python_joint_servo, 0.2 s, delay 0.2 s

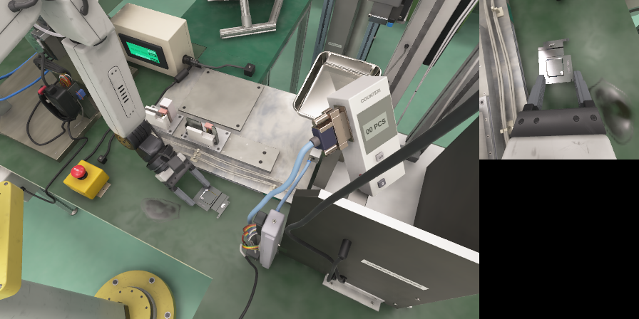R joints -42 72 113 -89 50 6, 429 90 766, 46 -61 -64, -80 -60 0, 45. Camera 458 -221 1405, 12 48 -87, 95 -32 -5
arm.servo_j([-0.725, 1.252, 1.972, -1.558, 0.868, 0.108])
arm.gripper.move(0.045)

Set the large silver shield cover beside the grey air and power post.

arm.servo_j([-0.725, 1.254, 1.970, -1.558, 0.867, 0.109])
arm.gripper.move(0.068)
